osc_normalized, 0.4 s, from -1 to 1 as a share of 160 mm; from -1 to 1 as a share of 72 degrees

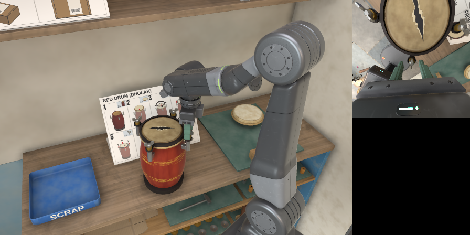R 440 -40 299, 0 0 -100, 60 -80 0, 42. Base. Camera -112 510 967, 59 -52 -62, -66 -75 0

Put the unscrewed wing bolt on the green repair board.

[0.003, -0.002, -0.003, 0.000, 0.000, 0.000, 0.94, 0.000, 0.000, 0.000]
